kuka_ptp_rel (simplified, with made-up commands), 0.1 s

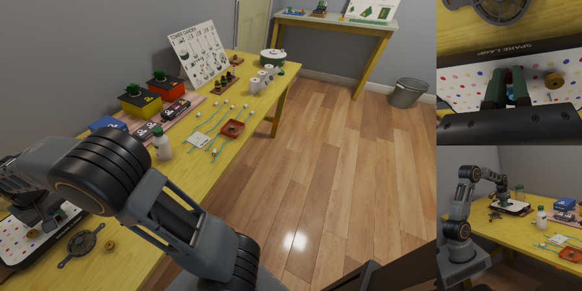R joints -26 31 88 0 61 14, 514 223 53, 1 0 -100, -22 98 0, 13. Torso joints 288. Base. Camera -4 106 588, 49 -53 -69, -73 -68 0

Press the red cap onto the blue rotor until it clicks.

PTP_REL {A1 0.03, A2 -0.03, A3 -0.31, A4 0.00, A5 0.33, A6 -0.04}
GRIP(6.1)
